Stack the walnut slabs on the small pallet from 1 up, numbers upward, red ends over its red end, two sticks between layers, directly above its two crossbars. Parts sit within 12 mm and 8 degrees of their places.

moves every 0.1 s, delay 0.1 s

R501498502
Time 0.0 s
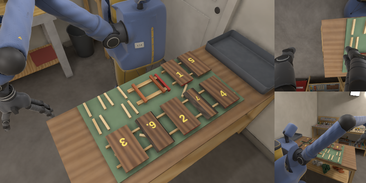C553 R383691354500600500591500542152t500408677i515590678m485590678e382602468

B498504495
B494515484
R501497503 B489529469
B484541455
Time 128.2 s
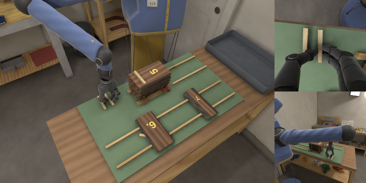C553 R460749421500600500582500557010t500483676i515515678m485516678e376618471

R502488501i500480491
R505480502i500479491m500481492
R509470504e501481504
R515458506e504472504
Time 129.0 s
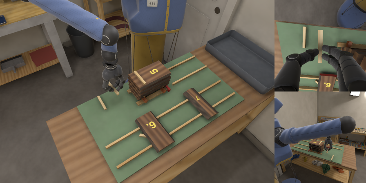C553 R472719425500600499582500557008t500484676i515514678m485515678e380600473

R539451514e521471493
R545461517e528472488
R552470519500501500500e533475483
R557482521e539482477
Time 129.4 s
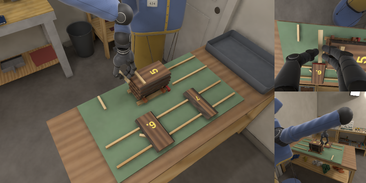C553 R487703431500600500583500556008t500484676i515514678m485515678e388590470

R559491522501501500500e543485474
R561497523e547488472
R561500523e549491472
R560503523500501499500e550495473
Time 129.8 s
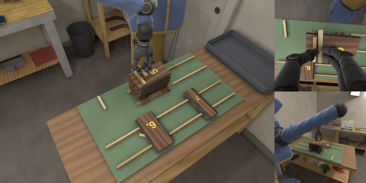C553 R515700442499600500583501555008t500484676i515514678m485515678e414580456

R556505521e548498476
R545507517500501499500e539502481
R533510513e528507484
R518511507e514509489
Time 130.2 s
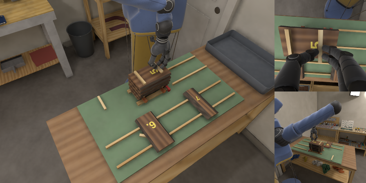C553 R533703449499600500584501554008t500484676i515514678m485515678e430578449

R508509504e504508493
R503506502e499508496
R502503501e497505498
hold
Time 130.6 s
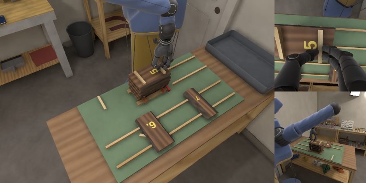C553 R537707450500600500584500554008t500484676i515514678m485515678e436581446

R501499501
hold
hold
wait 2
R502502502500503500500t500512495i500490496m500490496
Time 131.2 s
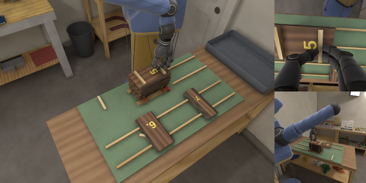C553 R537707450500600500584500554008t500484676i515514678m485515678e436581446

R502504503500504500500t500499500i500499500m500499500
R501503503500503500500t500499500i500501500m500501500
Rt500498500i500503500m500503500
R501497501t500498500i500504500m500504500
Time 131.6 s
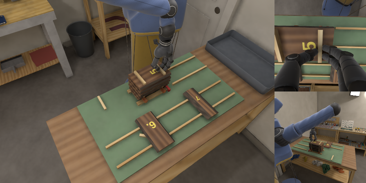C553 R537708450500600500586500550012t500482676i515515678m485517678e436582445

R501495501t500492500i500510500m500508500
R501490501t500484500i500517500m500516500
R501486500t500477500i500523500m500522500
R500482490t500474500i500526500m500526500
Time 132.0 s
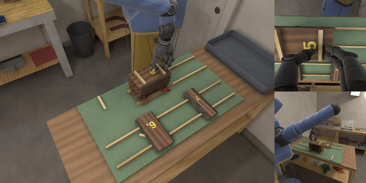C553 R537705450500600500586500550044t500466677i515532678m485533678e435580446

R498481477t500474500i500527500m500527500e491494507
R496488459500499500500t500474500i500527500m500527500e491499504
R494497445t500474500i500527500m500527500e494506499
R493507440500499500500t500481500i500520500m500520500e498512494
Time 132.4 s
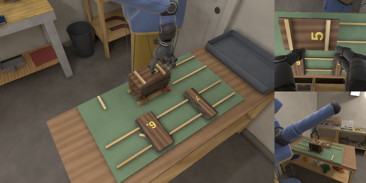C553 R535700437500600500586499551103t500436677i515562679m485562679e433579448

R493516441i500511499e502516491
R494525444499499500500t500495499e505521487
R494530445t500497500e508524485
R494533446499499500500t500499500i500501500e509524485
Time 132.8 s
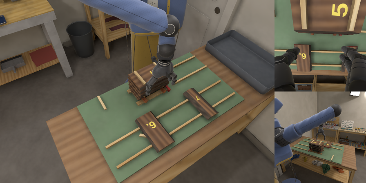C553 R533708411501600502585498552133t500422677i515577678m485577679e434585445

R494535447e511525485
R494534446e514527484
R494534447498499500500e516528484
R494534449e518527485
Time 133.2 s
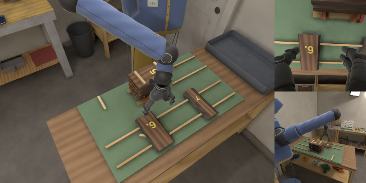C553 R530723388501600502585498553134t500421677i515578678m485578679e439595438

R495532453e519526486
R496527464498499500500e516524488
R498520479e511517492
R500512491
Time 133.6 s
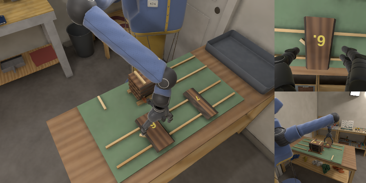C553 R527736370501600502584498554134t500421677i515578678m485578679e447605433

R502505499
hold
hold
R501499501
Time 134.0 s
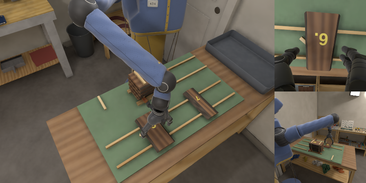C553 R527739368501600501584499554134t500421677i515578678m485578679e448607432

hold
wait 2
R500506503
R500515504
R500520503
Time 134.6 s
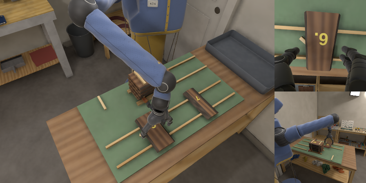C553 R527740368501600501584499554134t500421677i515578678m485578679e448607432

R500519502
R501513502
R501507502500500500500
R499502503
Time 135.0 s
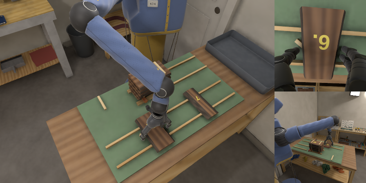C553 R527748369501600501584499554134t500421677i515578678m485578679e448613430

R498500505
hold
hold
hold
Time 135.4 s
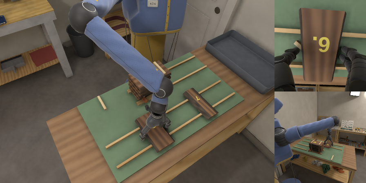C553 R526749370501600501584498554134t500421677i515578678m485578679e447613430

Rt500509500i500492500m500493500
Rt500512500i500488500m500490500
Rt500511500i500488500m500490500
Rt500506500i500488500m500490500
Rt500492500i500501500m500497500
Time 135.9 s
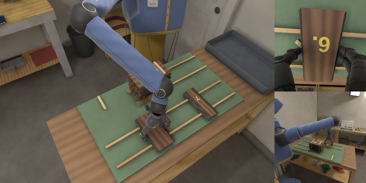C553 R526749370501600501584498554115t500431677i515568678m485569679e447613430

Rt500501501i500495500m500497500
Rt500512502i500491501m500493501
Rt500520502i500484501m500487501
Rm500487501
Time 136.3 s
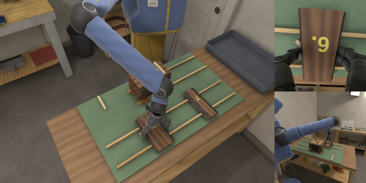C553 R526749370501600501584499554114t500429677i515566678m485566678e447613430

Rt500521500i500481500m500483500
R501497501
R501495501
R500491501
R500488502
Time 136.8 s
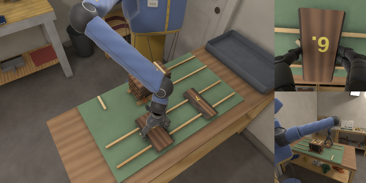C553 R526748370501600501584499554112t500429677i515564678m485564678e447613430

R501481503500501500500e500492502
R501469506500503500500e496485505
R500457512500507500500e491479508
R499449520500512500500e485476511
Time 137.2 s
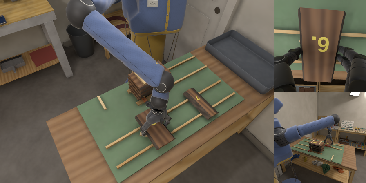C553 R526737372501600501587498550112t500429677i515564678m485564678e444606433

R499444526500515500500e482476513
R499442530501518500500e481475515
R498445535501521500500e480476516
R499450541501524500500e479479516
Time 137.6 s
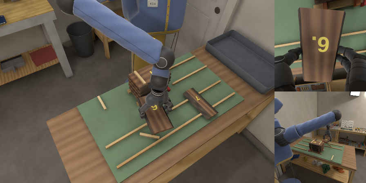C553 R525713384502600500597498526112t500429677i515564678m485564678e434594440

R498460548501529500500e477486515
R497472555501533500500e475493514
R497483559501535500500e477500511
R497489559501535500500e479503509
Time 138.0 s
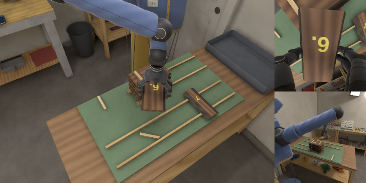C553 R523701406502600499598498480112t500429677i515564678m485564678e423589447

R497493558501535500500e481503508
R497498557502535500500e483504507
R498501557502535500500e487504505
R498506552501531500500e493495507
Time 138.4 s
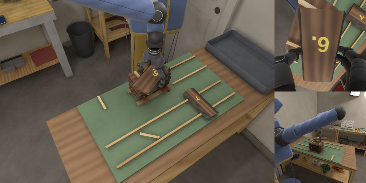C553 R522700427502600498579497439112t500429677i515564678m485564678e417589450

R498511545501526500500e497490507
R499513530501517500500e499498502
R500512515502508500500e499506498
R501509505
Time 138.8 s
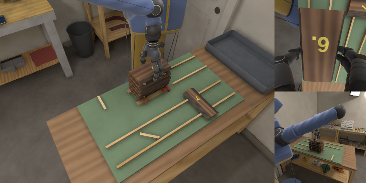C553 R520705443501600498555498416112t500429677i515564678m485564678e417587451

R501505502501501500500
R501501502
hold
hold
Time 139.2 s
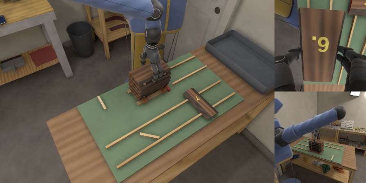C553 R520708443501600499554499416112t500429677i515564678m485564678e417588450

hold
R501501500500499500500t500518501i500485500m500487500
R502504499t500508501i500494501m500495501
Rt500499500i500501500m500501500
R502497500t500498500i500502500m500502500
